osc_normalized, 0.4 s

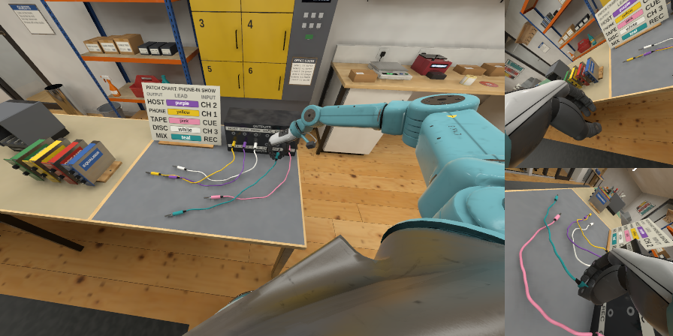R 511 -367 954, 2 -3 -100, 66 75 -1, 7, tips 15 35 124, 23 58 125, 6 57 125. L 428 398 1123, 0 0 -100, -100 0 0, 24, tips 15 -28 124, 24 -67 126, 7 -66 125. Base. Head -28 48. Camera 110 -37 1451, 59 -31 -75, -47 -88 0

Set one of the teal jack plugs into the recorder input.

[0.156, -0.127, -0.121, 0.002, -0.010, 0.142, 1.00, -0.007, -0.002, 0.001, 0.000, 0.000, 0.000, 0.000, 0.000, 0.000, 0.000, 0.000, 0.000, 0.000, 0.000, 0.000, 0.50, 0.000, 0.000, 0.000, 0.000, 0.000, 0.000, 0.000, 0.000, 0.000, 0.000, 0.000, 0.000, 0.000, 0.000]
